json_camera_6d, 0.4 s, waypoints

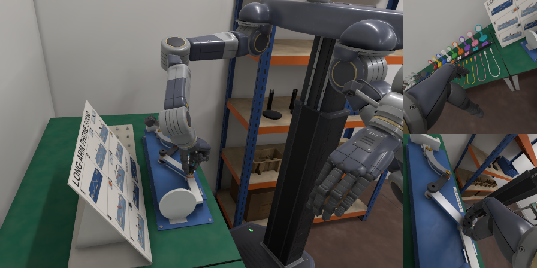R -35 104 906, -6 88 47, 49 -39 78, 20, tips 15 28 125, 24 62 126, 6 64 126, -10 40 61, -21 40 56. L 249 113 535, -6 88 47, 86 -19 47, 96, tips 15 12 123, 21 -106 124, 4 -106 125, -13 -107 122, -28 -104 102. Base. Camera 613, 6 -88 -47
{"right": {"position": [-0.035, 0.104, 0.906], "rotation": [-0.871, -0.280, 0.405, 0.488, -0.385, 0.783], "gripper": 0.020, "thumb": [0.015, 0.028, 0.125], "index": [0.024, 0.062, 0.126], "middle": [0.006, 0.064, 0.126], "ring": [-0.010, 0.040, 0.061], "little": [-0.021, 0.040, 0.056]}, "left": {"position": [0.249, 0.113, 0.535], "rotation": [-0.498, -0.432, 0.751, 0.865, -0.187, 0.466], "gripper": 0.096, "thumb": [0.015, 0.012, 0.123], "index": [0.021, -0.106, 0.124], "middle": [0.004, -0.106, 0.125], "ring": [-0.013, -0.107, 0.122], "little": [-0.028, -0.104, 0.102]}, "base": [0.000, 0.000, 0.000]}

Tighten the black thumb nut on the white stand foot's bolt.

{"right": {"position": [-0.034, 0.104, 0.906], "rotation": [-0.382, -0.452, 0.806, 0.922, -0.128, 0.365], "gripper": 0.005, "thumb": [0.016, 0.042, 0.121], "index": [0.023, 0.056, 0.124], "middle": [0.006, 0.056, 0.123], "ring": [-0.010, 0.041, 0.058], "little": [-0.021, 0.040, 0.053]}, "left": {"position": [0.249, 0.113, 0.535], "rotation": [-0.498, -0.431, 0.752, 0.865, -0.188, 0.466], "gripper": 0.096, "thumb": [0.015, 0.012, 0.123], "index": [0.021, -0.106, 0.124], "middle": [0.004, -0.106, 0.125], "ring": [-0.013, -0.107, 0.122], "little": [-0.028, -0.104, 0.102]}, "base": [0.000, 0.000, 0.000]}
